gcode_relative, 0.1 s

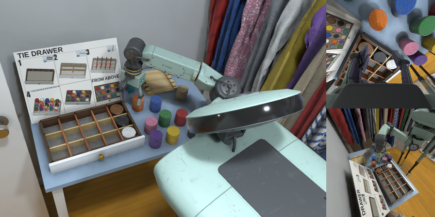R 680 -94 132, 0 0 -100, -92 -40 0, 63. Base. Camera -74 469 1056, 49 -50 -72, -61 -78 12

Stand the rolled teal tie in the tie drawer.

G91 G1 X10.0 Y-20.7 Z0.6 A0.1 B0.0 C-2.3 S63.0
